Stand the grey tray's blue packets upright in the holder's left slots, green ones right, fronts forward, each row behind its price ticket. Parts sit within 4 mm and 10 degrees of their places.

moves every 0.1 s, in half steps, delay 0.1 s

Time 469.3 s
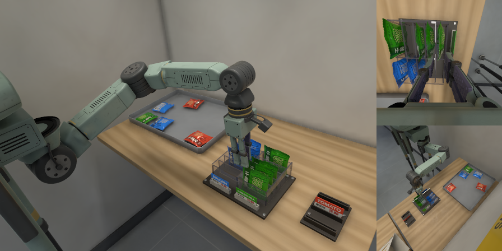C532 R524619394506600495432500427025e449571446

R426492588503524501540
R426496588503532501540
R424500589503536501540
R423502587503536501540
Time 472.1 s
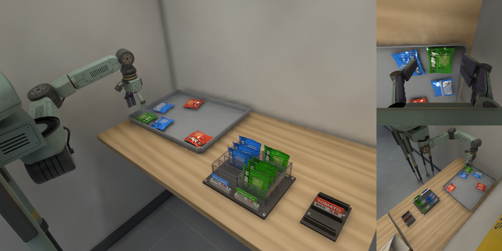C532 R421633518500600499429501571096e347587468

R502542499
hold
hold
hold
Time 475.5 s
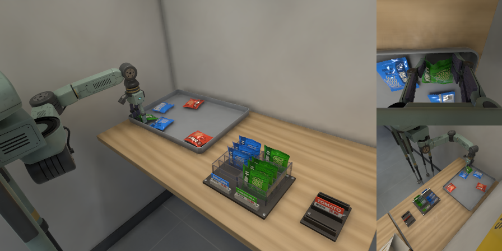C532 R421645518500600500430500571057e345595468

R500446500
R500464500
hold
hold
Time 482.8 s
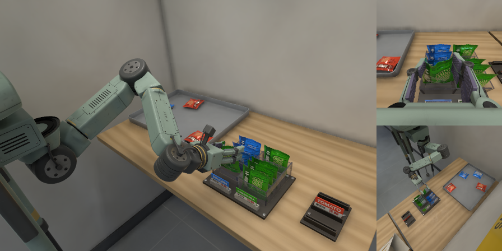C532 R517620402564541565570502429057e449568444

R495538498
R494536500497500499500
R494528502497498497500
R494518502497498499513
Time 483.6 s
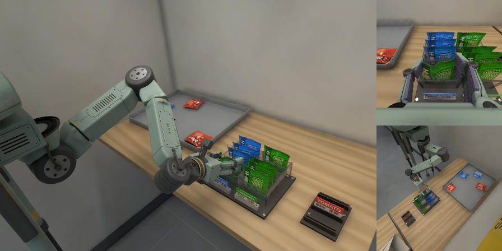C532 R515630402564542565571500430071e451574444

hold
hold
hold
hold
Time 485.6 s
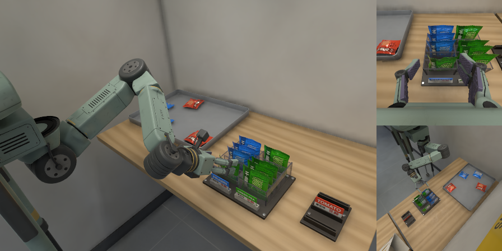C532 R508624396556560557571501429086e448568445

R497478497492530549460
R499478498498544553460
R503478501499552556460
R509484505498556555461
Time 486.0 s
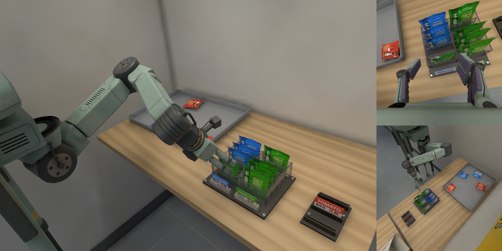C532 R508619396542580542548519414079e442568451

R513488510497558551500e495524515
R514494514493562546500
R517500515489564543500
R518502517486566540500
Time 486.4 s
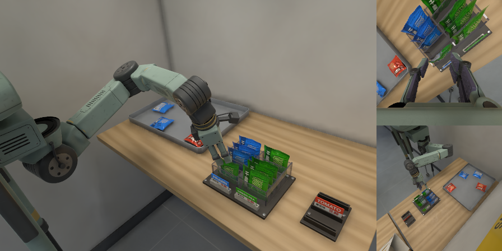C532 R511617398522595522492524403044e441573454

R517506515485568538500e509518501
R514510514481570534500e508512499
R513512510479566528500e512518497
R507516506485554517500e506512500
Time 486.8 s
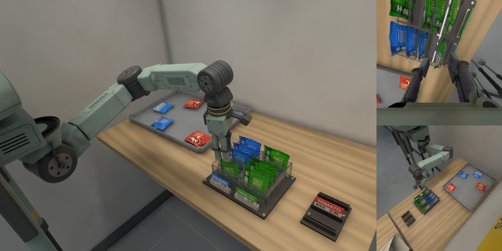C532 R514619401505600505448507415044e442576454

R503522501496538506500e499494498
R500528500500520500500e494496502
R500532500
R501536502
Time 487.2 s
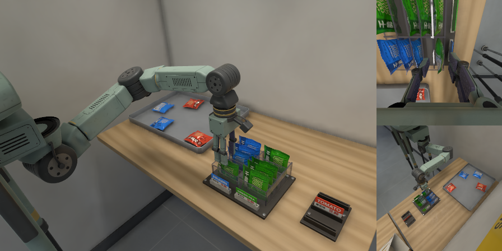C532 R514624401500600500429500429044e442577454

R500534500
R498528501
R500518500500500500464
R500508500
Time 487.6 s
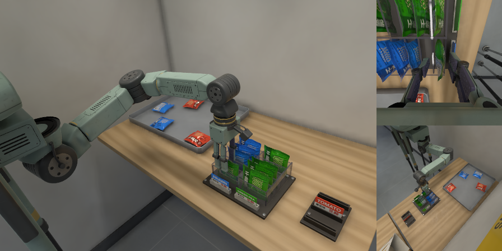C532 R514630401500600500429500429044e442580455

hold
hold
hold
hold
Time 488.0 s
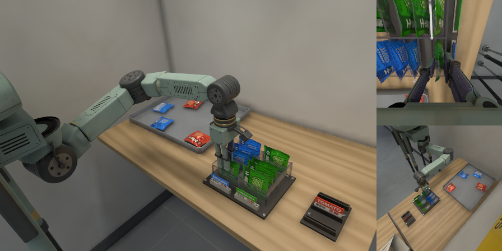C532 R514631401500600500429500429016e442581456

hold
hold
hold
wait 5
R500494500
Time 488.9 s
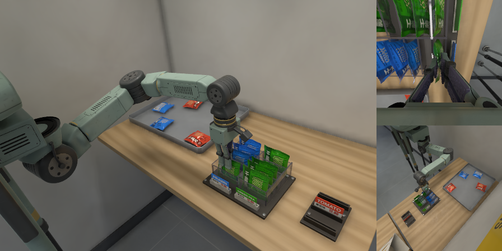C532 R514631401500600500429500429006e442581456

R500486500
R500466500
R500448500
R500436500
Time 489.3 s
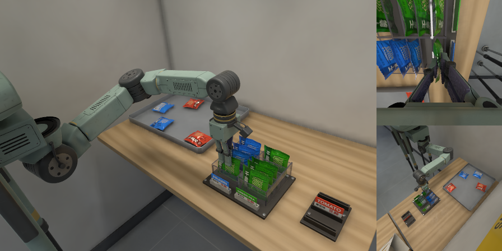C532 R514626401500600500429500429006e442579455

R500436500
R501438502
R502436499
R500436500
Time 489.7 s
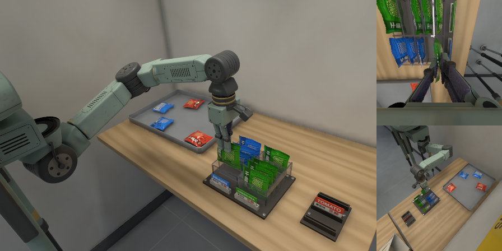C532 R514612402500600500429500429006e442573453

R499442498
R500464500
hold
hold
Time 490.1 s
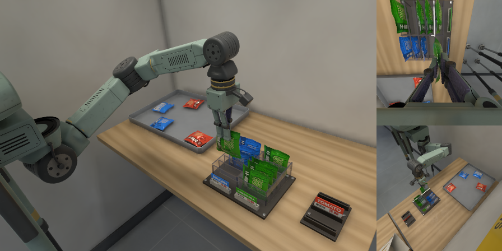C532 R514602401500600500429500429006e442567450

hold
hold
hold
hold
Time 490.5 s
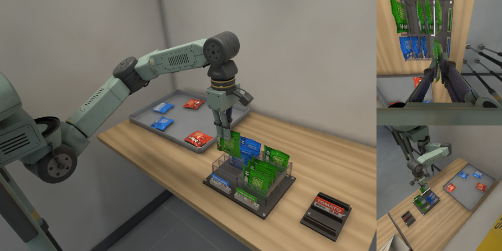C532 R514603401500600500429500429006e442567450

hold
hold
hold
hold
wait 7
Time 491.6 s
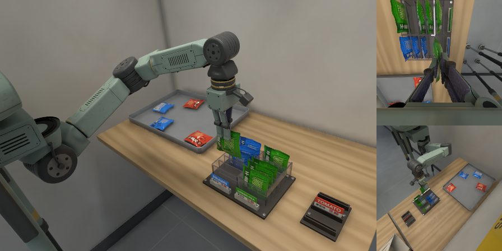C532 R514603401500600500429500429006e442567450

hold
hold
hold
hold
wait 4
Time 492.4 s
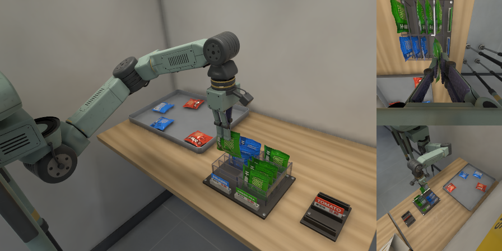C532 R514603401500600500429500429006e442567450

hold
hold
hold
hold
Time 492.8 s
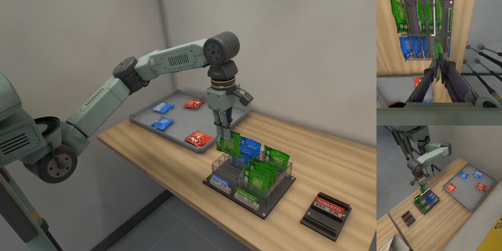C532 R514603401500600500429500429006e442567450

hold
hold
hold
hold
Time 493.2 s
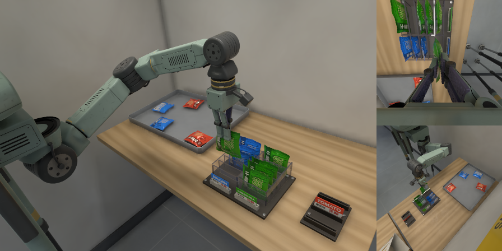C532 R514603401500600500429500429006e442567450

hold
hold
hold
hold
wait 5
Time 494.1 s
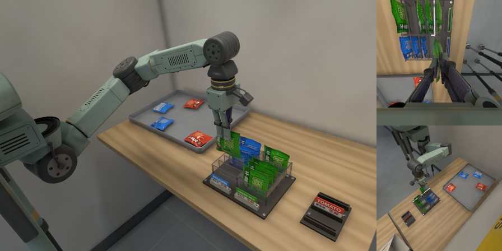C532 R514603401500600500429500429006e442567450

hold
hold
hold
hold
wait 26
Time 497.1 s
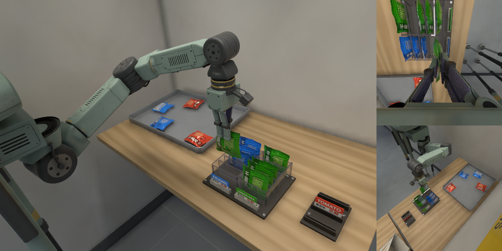C532 R514603401500600500429500429006e442567450

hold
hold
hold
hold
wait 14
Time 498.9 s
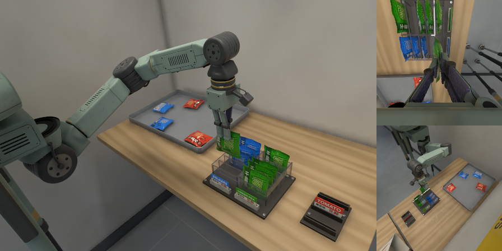C532 R514603401500600500429500429006e442567450

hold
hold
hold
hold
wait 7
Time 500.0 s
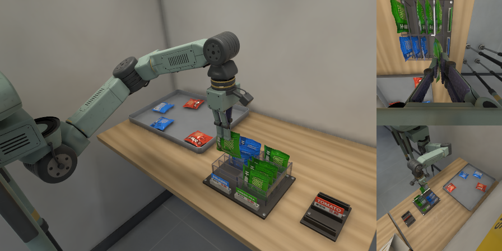C532 R514603401500600500429500429006e442567450

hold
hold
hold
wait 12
R526500500499500503500
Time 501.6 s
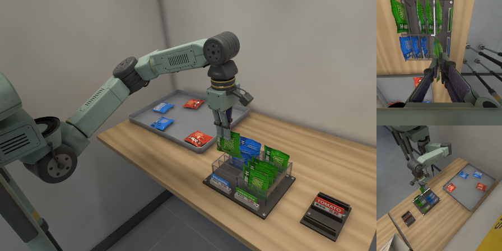C532 R514603401500600500429500429006e442567450

R554502500496500506500
R566504497494500507500
R564504498496500506500
R565500500496500506500
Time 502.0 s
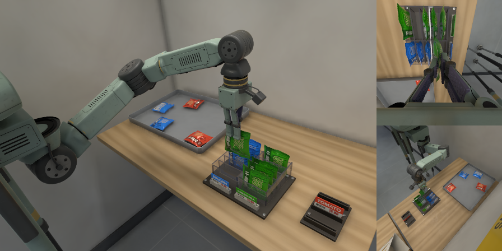C532 R523603401497600497430495429006e449568444

R566500497495500504500
R566502499495500504500
R564502498495500504500
R554502500495500504500
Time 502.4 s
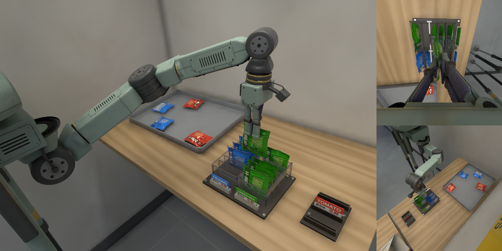C532 R537603401492599493430490429006e459570431

R545502499497500503500
R539502499499500503500
R528514499
R513532499500500500500
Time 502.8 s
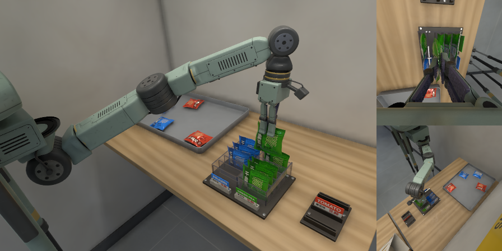C532 R547603401488599490431484430006e468572411

R504544500
R500548500
R500548500
R500548500
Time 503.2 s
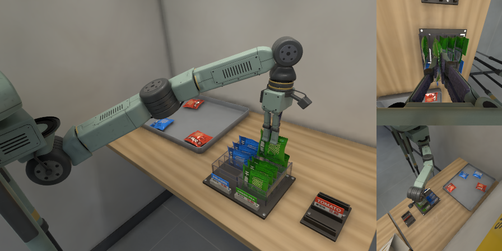C532 R548613400488599490431484430006e469577416

R500550500502500499500
R497552499505500496500
R497550497506500493500
R499542498506500493500
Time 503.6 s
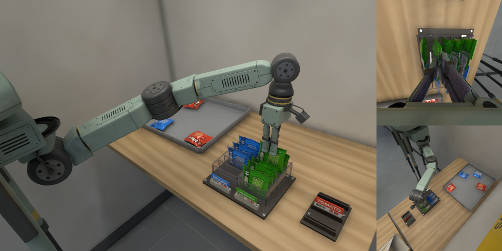C532 R548622400489599492430486429006e468580421

R500534500505500496500
R500524500503500497500
R500514500
R500504500499500498514
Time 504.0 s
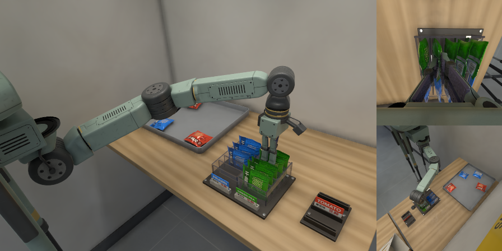C532 R548630400493600495430492429006e466583426

R500500500
hold
hold
hold
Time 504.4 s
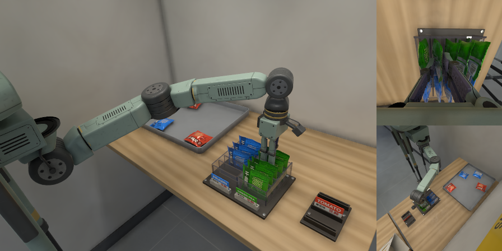C532 R548630400494600495430492429020e466584427

hold
R500482500
R500466500
R500456500
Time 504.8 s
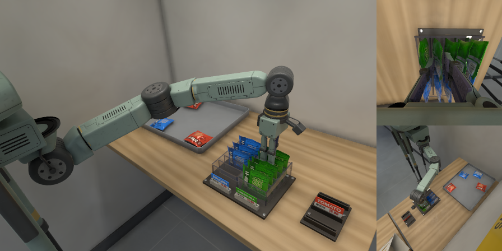C532 R548628400494600495430492429020e466583427

R496458506
R473468535
R450480568500500500540
R435486589500504500540
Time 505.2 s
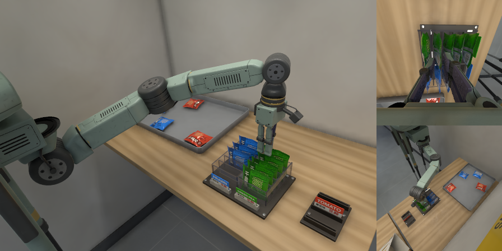C532 R544620405494600495430492429020e464579428

R431488591500508500540
R431490591499516498540
R434494587499524498540
R433498590499530498540
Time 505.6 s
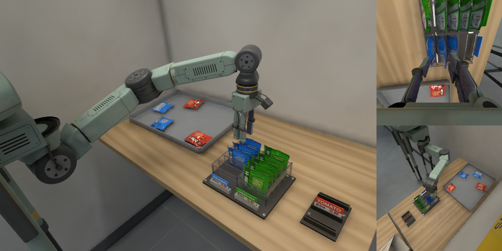C532 R531618423495600496424494435047e450577447

R434502587499530498540e427496560
R433504590500530500535e422484551
R432504588500530500500
R432504588499528498500
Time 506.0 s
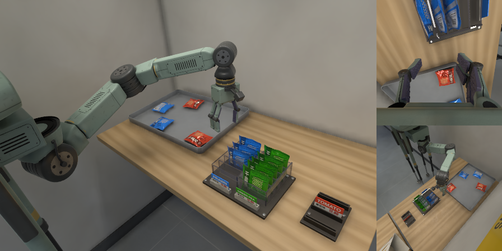C532 R517618442496600497412495453083e434576460

R432504588499528498500
R433504590500528500500
R434504587500528500500
R434504587499530498500e427498523
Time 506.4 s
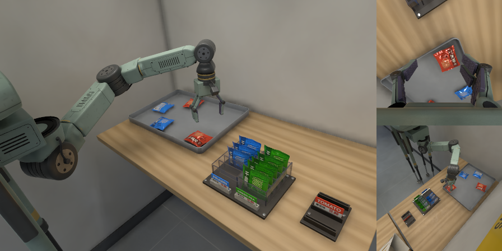C532 R503619461497600497404496473096e419577469

R434504587499530498500e429486516
R436502587500528500500e438492512
R434502587502528499500
R432504588501528497500
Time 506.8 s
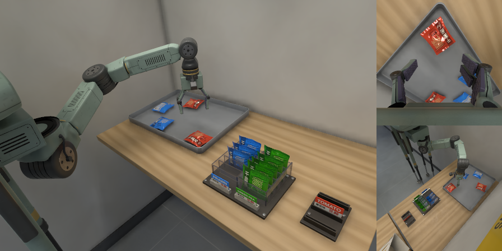C532 R489620479497600497400497493096e404576473

R432504588501530497500
R434504587502530499500
R436504587502528499500
R436504587500528500500
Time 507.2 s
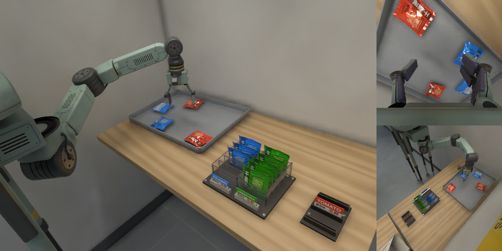C532 R475621498499600499401499515096e392579475

R434504587500528500500
R434504587502528499500
R434504587501530497500
R434504587501530497500
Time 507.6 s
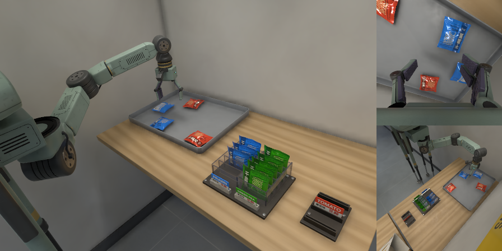C532 R461621517499600499406500535096e385581476

R436504587502528499500
R434510587504528498500
R440522581504526498500
R453550565
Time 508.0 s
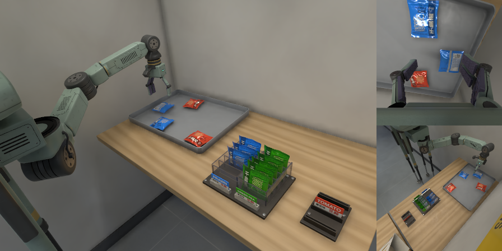C532 R448623535501600499416501554096e382582476

R470576543501506502500
R487580521
R496566506
R500538500
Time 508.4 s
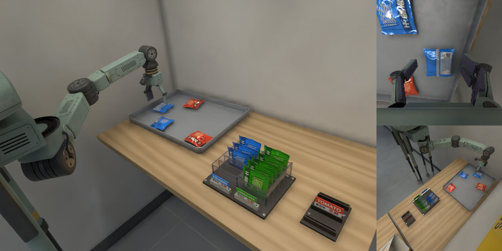C532 R442639543500600499418501558096e381590477

hold
hold
hold
R502514499
R503528497502500499500
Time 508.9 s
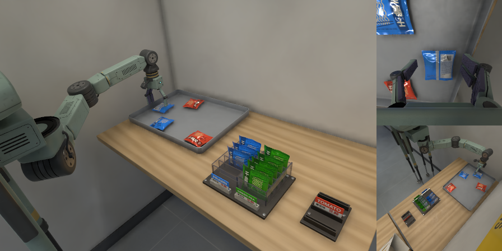C532 R442640543500600500418500558096e381591477

R501532497
R500526500
R501522502
R502522499
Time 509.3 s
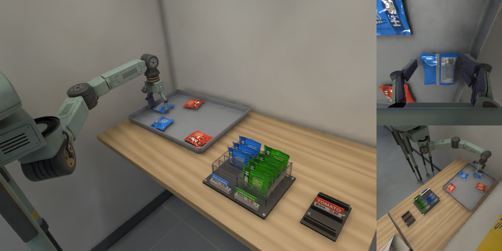C532 R442646542500600500418500557096e379594478

R502518499
R500512500
hold
hold
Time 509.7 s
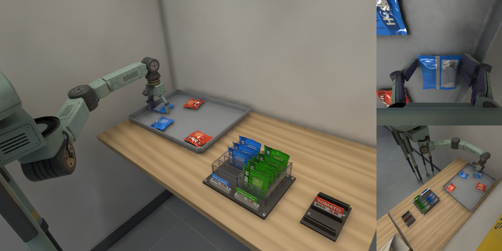C532 R442650542500600500418500558096e379596478

R500500500500500500461
hold
hold
hold
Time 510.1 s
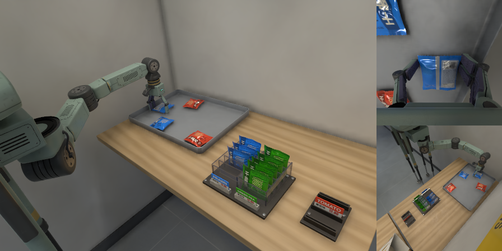C532 R442650542500600500418500558087e379596478

hold
hold
hold
hold
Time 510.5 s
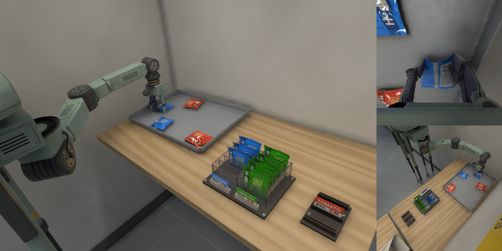C532 R442649543500600501418500557057e379596478

hold
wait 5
R502496499
R502486499
R500468500
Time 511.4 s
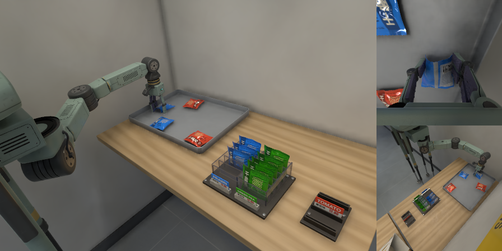C532 R442649542500600500418500558057e379596478

R500452500
R500444500
R500444500
R500464500
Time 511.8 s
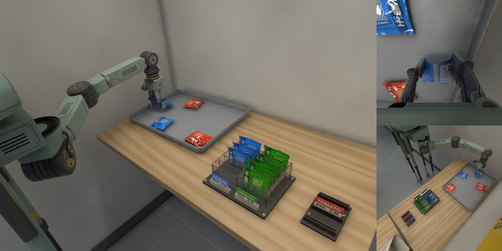C532 R443641542500600501418500558057e380591477

R500488500
hold
hold
hold
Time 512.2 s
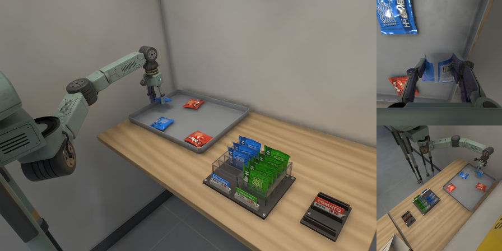C532 R443636542500600500418500558057e381589477

hold
hold
hold
hold
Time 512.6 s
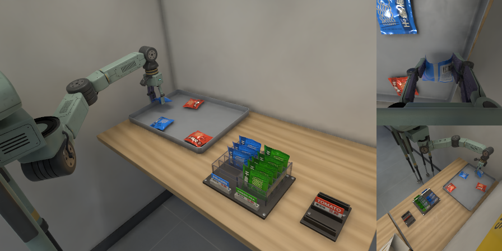C532 R442636542500600500418500558057e381589477

hold
hold
hold
hold
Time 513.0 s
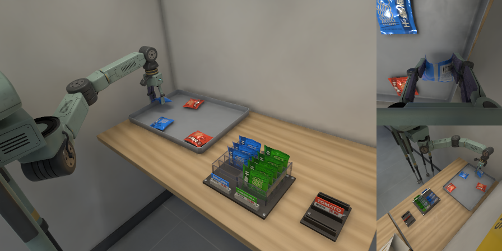C532 R442636542500600500418500558057e381589477

hold
hold
hold
hold
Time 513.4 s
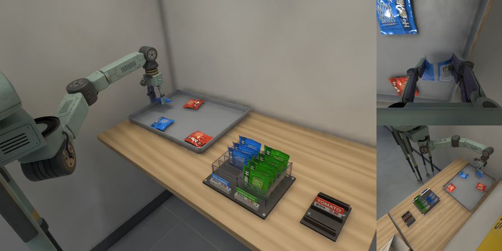C532 R442636542500600500418500558057e381589477

hold
hold
hold
R518468469500474500500
R533438437499448498500
